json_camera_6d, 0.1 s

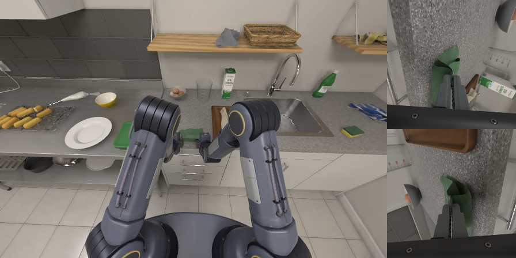R 41 52 820, -18 -27 95, -2 96 27, 2. L -75 48 824, 25 -26 93, 2 -96 -27, 3. Base. Head 3 48. Camera 695, 0 -67 -74
{"right": {"position": [0.041, 0.052, 0.820], "rotation": [0.984, -0.027, 0.174, -0.022, 0.961, 0.274], "gripper": 0.002}, "left": {"position": [-0.075, 0.048, 0.824], "rotation": [-0.969, -0.089, 0.232, 0.023, -0.962, -0.273], "gripper": 0.003}, "base": [0.000, 0.000, 0.000], "head": [0.052, 0.835]}

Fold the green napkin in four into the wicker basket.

{"right": {"position": [0.041, 0.070, 0.820], "rotation": [0.985, -0.051, 0.163, -0.014, 0.928, 0.372], "gripper": 0.000}, "left": {"position": [-0.076, 0.067, 0.824], "rotation": [-0.970, -0.108, 0.219, 0.018, -0.925, -0.378], "gripper": 0.001}, "base": [0.000, 0.000, 0.000], "head": [0.051, 0.834]}
